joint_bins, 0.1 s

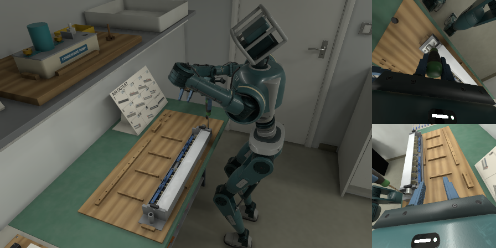R joints 53 42 -56 106 -75 56 -44, 440 -19 1016, 0 87 -50, 100 0 0, 44. L joints 123 21 -106 130 113 -69 133, 268 42 1041, -1 0 -100, -55 83 0, 29. Torso joints 417. Base. Camera -116 1262 1828, 32 -75 -58, -93 -37 -3

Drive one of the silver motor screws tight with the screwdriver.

128 128 128 128 128 128 128 103 128 127 127 128 128 128 133 0 128 128 128 128
